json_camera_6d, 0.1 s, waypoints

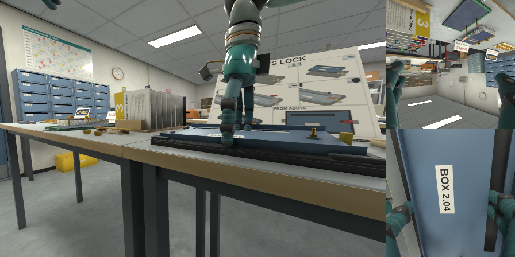R 83 7 260, -3 99 12, 50 -9 86, 99, tips 0 -59 146, 12 57 147, -12 57 147. L -403 -305 311, -9 41 91, -100 -7 -7, 126, tips 0 75 145, 12 -74 147, -12 -74 147. Base. Camera 60, 0 -100 -9
{"right": {"position": [0.083, 0.007, 0.260], "rotation": [-0.865, -0.083, 0.495, 0.501, -0.091, 0.861], "gripper": 0.099, "thumb": [0.000, -0.059, 0.146], "index": [0.012, 0.057, 0.147], "middle": [-0.012, 0.057, 0.147]}, "left": {"position": [-0.403, -0.305, 0.311], "rotation": [-0.039, 0.908, -0.418, -0.995, -0.073, -0.066], "gripper": 0.126, "thumb": [0.000, 0.075, 0.145], "index": [0.012, -0.074, 0.147], "middle": [-0.012, -0.074, 0.147]}, "base": [0.000, 0.000, 0.000]}

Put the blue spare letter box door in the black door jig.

{"right": {"position": [0.081, 0.005, 0.259], "rotation": [-0.875, -0.081, 0.478, 0.484, -0.091, 0.870], "gripper": 0.084, "thumb": [0.000, -0.041, 0.147], "index": [0.012, 0.043, 0.148], "middle": [-0.012, 0.043, 0.148]}, "left": {"position": [-0.403, -0.305, 0.311], "rotation": [-0.039, 0.908, -0.417, -0.995, -0.073, -0.066], "gripper": 0.126, "thumb": [0.000, 0.075, 0.145], "index": [0.012, -0.074, 0.147], "middle": [-0.012, -0.074, 0.147]}, "base": [0.000, 0.000, 0.000]}
